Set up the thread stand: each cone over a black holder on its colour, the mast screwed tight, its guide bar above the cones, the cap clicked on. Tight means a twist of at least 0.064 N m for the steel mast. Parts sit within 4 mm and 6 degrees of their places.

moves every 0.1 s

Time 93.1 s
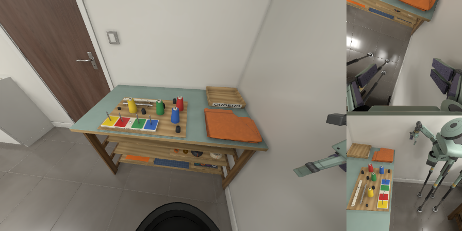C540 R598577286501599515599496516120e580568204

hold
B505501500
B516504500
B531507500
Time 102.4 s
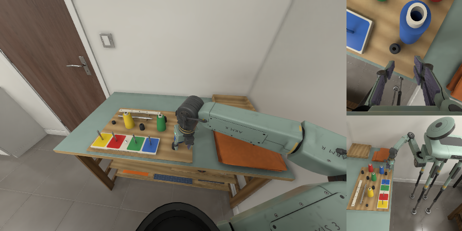C540 R511614332496599516597500525048e584549265

R496496503498519499500e497500514
R496496503499519500500e495495511
R496496503501519500500e498503511
R496496503503519500500e499505510
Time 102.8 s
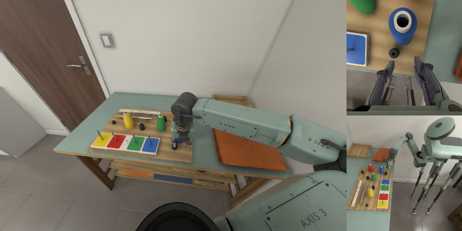C540 R509612333501599516600500496048e582550271

R496497504504518500500e496497507
R496497504505518499500e496498509
R495497504506518498500e497503513
R495497504508517498500e495497511
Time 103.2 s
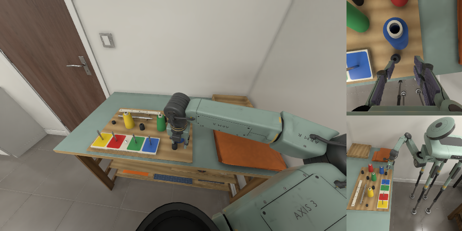C540 R507611335508597523595499470048e581550275

R495498504509516497500e493492511
R495498504510515496500e492498517
R495498506511514494500e489495521
R494499507512513494500e484496526
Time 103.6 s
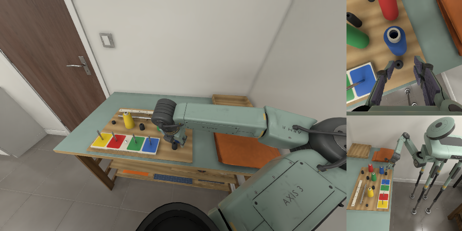C540 R505610337521591535586499449048e577547282

R492501507510510494500e485502529
R491504507507506496500e485503526
R494504504503503498500
R498502501
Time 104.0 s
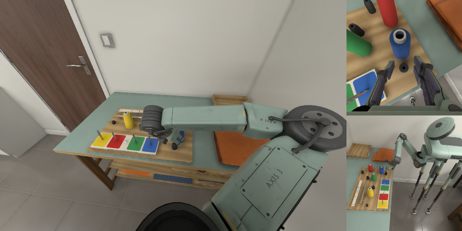C540 R502611340529587540582500442048e572548292

R500501500
hold
hold
hold
R500511500501500500500
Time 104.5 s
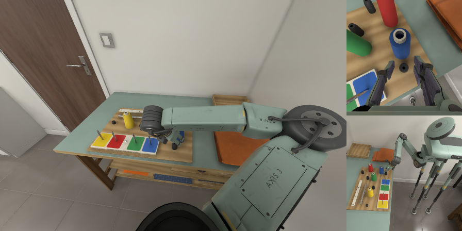C540 R502612340529587540582500442048e571548292

R500523500
R499527500
R499522500
R500514500
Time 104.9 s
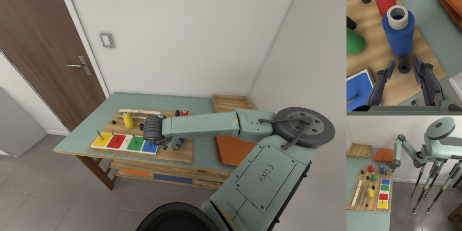C540 R502622340529586541582500442048e571551295

hold
hold
R500499499500500500477
hold
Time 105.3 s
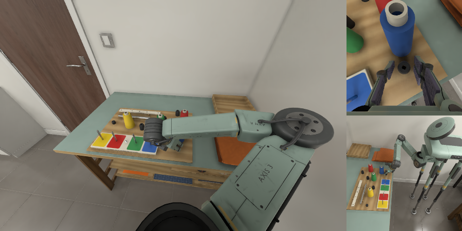C540 R502623340529587541582500442047e571552295

R500500500
hold
hold
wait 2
R500500500500500500494
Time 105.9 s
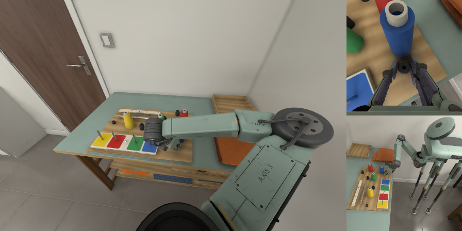C540 R502623340529586541582500442030e571552295

hold
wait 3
R500484500
R499467500500499500500
R494461501500494500500
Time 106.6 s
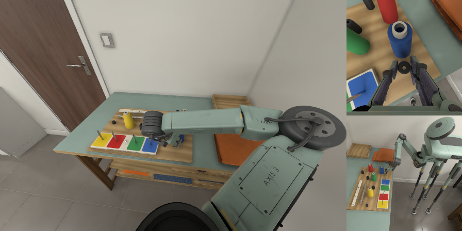C540 R502614340528587541583500444030e571549293

R487463502500488500500
R480469502500485500500
R476477502500483500500
R472483503500482500500
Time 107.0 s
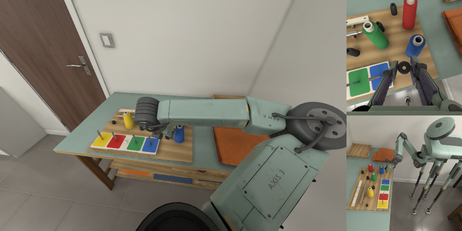C540 R493601341518587547593500465030e570545292

R470486503500482500500
R468489503500482500500
R467491503500482500500
R467493503500483500500
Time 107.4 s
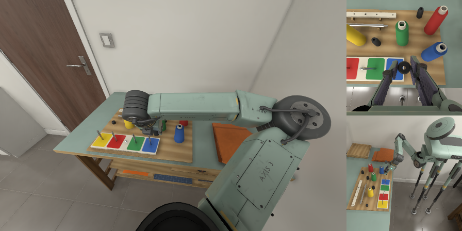C540 R479597342505587550600499490030e566545298

R467494503500483501500
R467495502501482501500
R465497503501482501500e487508518
R461499503500485500500e478504523
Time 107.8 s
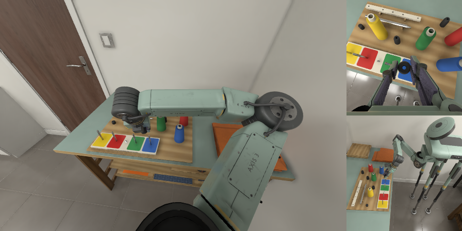C540 R464595343492586550599500517030e560547306

R458502503500488500500e472501525
R467506503500492500500
R478509502
R491507501
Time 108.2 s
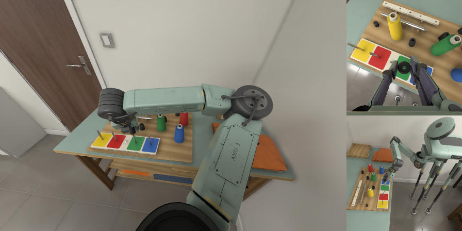C540 R451598344487587548597500526030e550547314

R497503500
hold
hold
hold
R500504500499500499500
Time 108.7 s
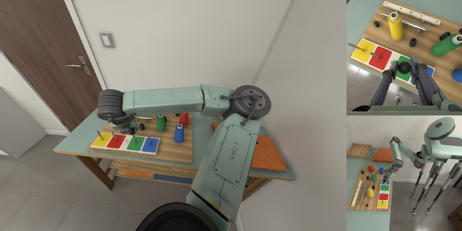C540 R451598344487587548597500526030e549547315

R500508500499500498500
R500511500
R500515500
R500526500
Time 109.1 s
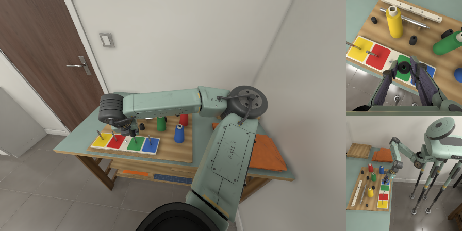C540 R451603345489587548597498526030e548548316

R500535500
R500536500
R500529500
R500519499
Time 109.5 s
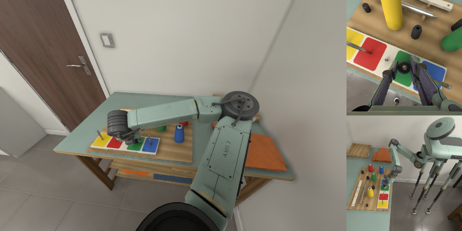C540 R451617345489587548597498526030e547554319

R500509499
R500504500
hold
hold
R500502500499500500518
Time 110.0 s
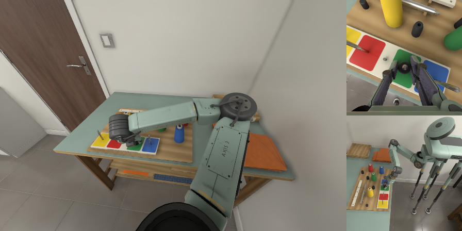C540 R451619345489587548597498526030e547555319

hold
hold
hold
hold
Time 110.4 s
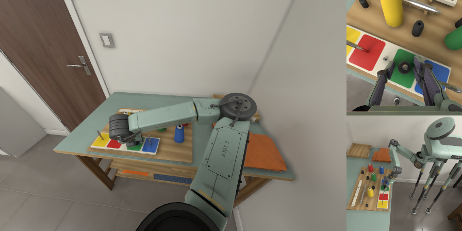C540 R451620345489587547597498526048e547555319

hold
R500492501501499500500
R500478503502497501500
R500470510504494502500
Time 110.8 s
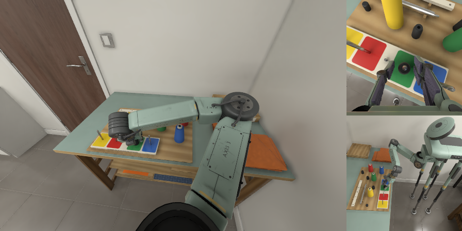C540 R451615345487587548596498528048e548553318

R501471521506490504500
R502479532508487505500
R503489538509486505500
R503498540509487505500
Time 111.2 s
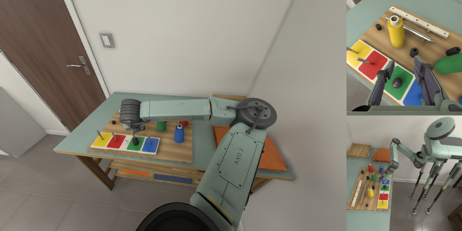C540 R452606357473580554590500544048e557557312

R503505541508487505500
R503510535506490504500
R503513527504495502500
R501510516
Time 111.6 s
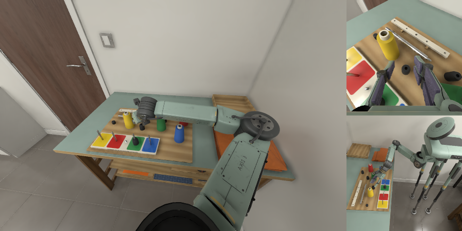C540 R453610373462573556583500556048e563567310

R500506507
hold
hold
hold
hold
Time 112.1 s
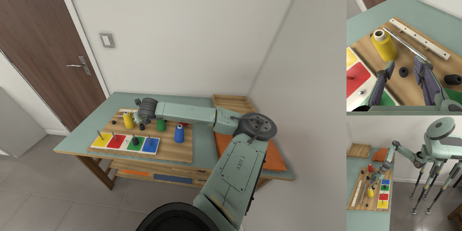C540 R453611374462573556583500556048e562568311

R499512499500499500500
R498523499
R499527500
R500523500
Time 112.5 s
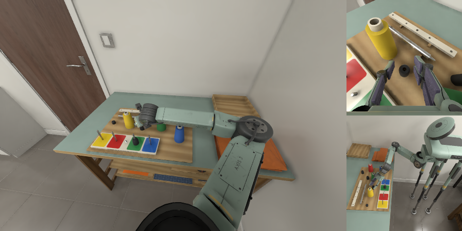C540 R453619374461573556582500557048e562572311

R500514499
hold
hold
R500500500500500500477
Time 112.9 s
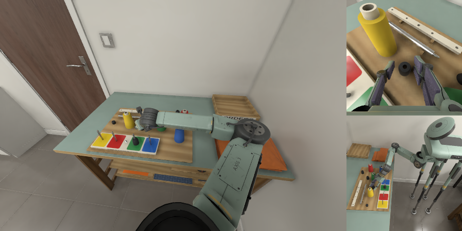C540 R453622374461573556582500557048e562575312

hold
hold
hold
hold
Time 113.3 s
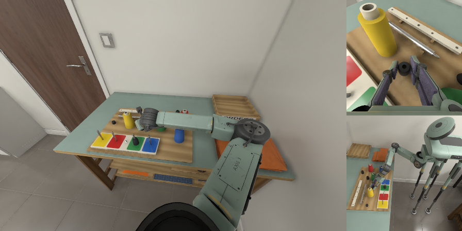C540 R453622374461573556582500557028e562575312

hold
hold
R500500500499500500496
hold
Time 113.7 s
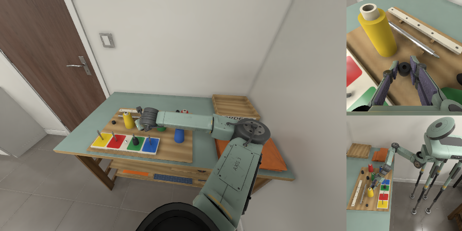C540 R453622374461573556582500557028e562575312

R500500500500500500500
hold
hold
hold
R500483500
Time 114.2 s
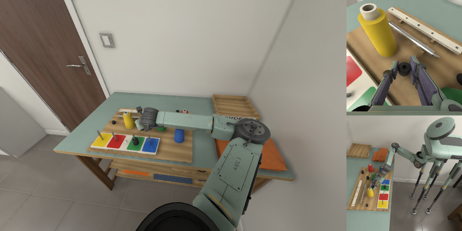C540 R453622374461573556582500557028e562575312

R498465500e499478499
R491456496500498500500e494471501
R480456491500497500500
R469465485500496500500
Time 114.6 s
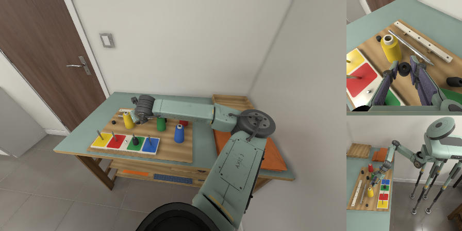C540 R448605372460573555581500559028e560564313

R461474481500495500500
R456481479500494500500
R454486478500494500500
R454491478500495501500
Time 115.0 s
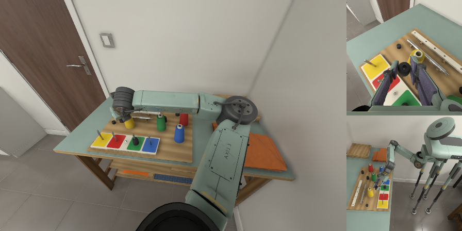C540 R430596363456573551576500565028e547557320

R452494477500495501500
R452498476500495500500
R455501478500496500500
R465505483
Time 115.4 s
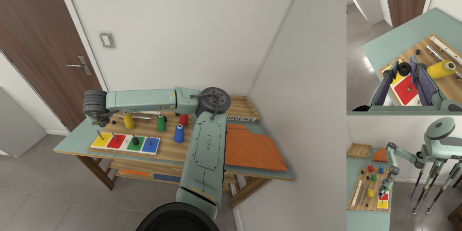C540 R410595354452573548571500570028e529554328

R478509489
R491507495
R498504499
hold
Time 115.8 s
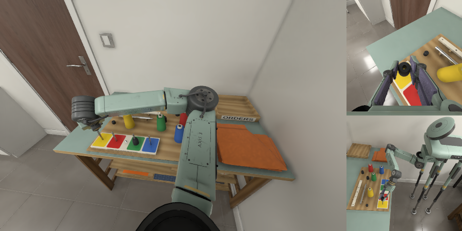C540 R404598351452573548571500571028e523554330

hold
R500500500
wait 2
R500502500501500500500
R499505501502500499500
R499510500
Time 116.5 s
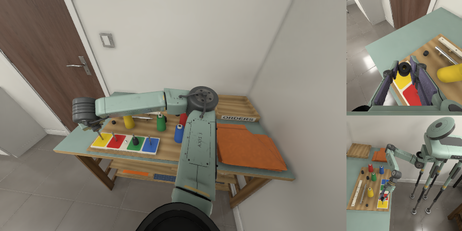C540 R403599351452573549571499571028e523555330

R500515500
R500526500
R500535500e499515504
R500536500e498515504
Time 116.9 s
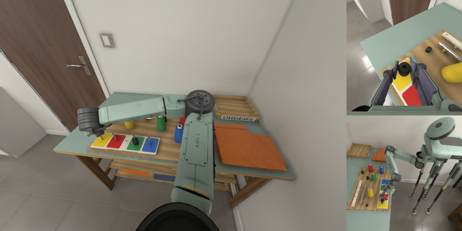C540 R403609351452573549571499571028e522559331

R500531499
R500520499
R500510500
R500503500
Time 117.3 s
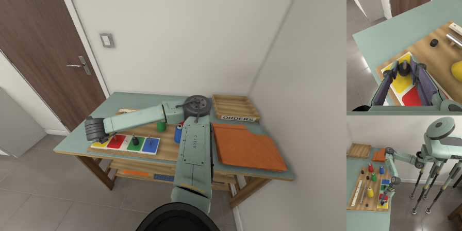C540 R403619351452573549571499571028e522564332

hold
hold
R501501500500500500520
hold
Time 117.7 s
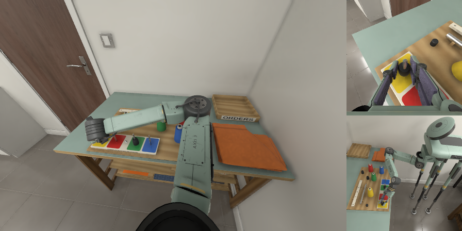C540 R404619351452573549571498571031e522564332

R500500500
hold
hold
hold
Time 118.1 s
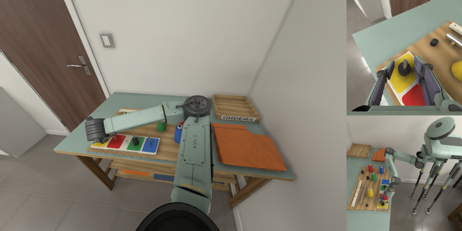C540 R403619351452573549571499571048e522565332

R500490500
R500474501
R504460505500502500500
R511454511501504501500
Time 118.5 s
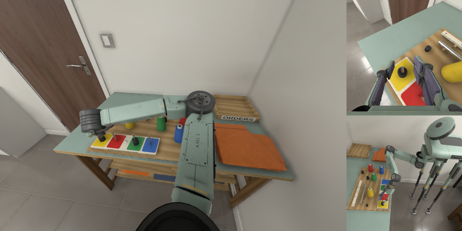C540 R405607352453572550572499569048e523559331

R519457519501505502518
R526462527502506502500
R531470533502506502500
R535477536502506502500e529493486
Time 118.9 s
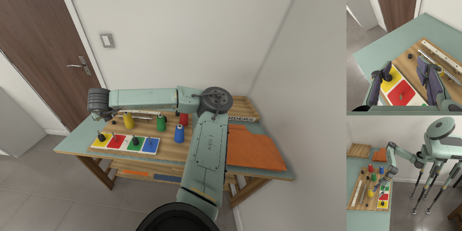C540 R417591364455570556578499563065e532554326

R537485537501506502500e528498487
R536495536501506501500
R530505532501504501500
R520514521501502501500
